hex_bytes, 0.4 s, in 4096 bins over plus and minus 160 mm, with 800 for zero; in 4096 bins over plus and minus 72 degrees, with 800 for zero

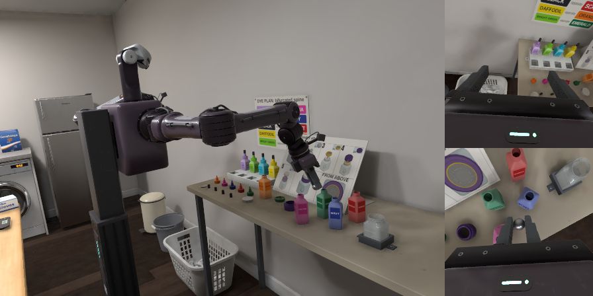R 297 352 1023, 39 92 2, 14 -4 -99, 21. L -258 144 1719, 71 61 35, 50 -9 -86, 110. Base. Camera 509, -2 18 98, 100 9 0

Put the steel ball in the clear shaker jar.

A2ECB19B977A84E96AE0E801804801800800800000800800800
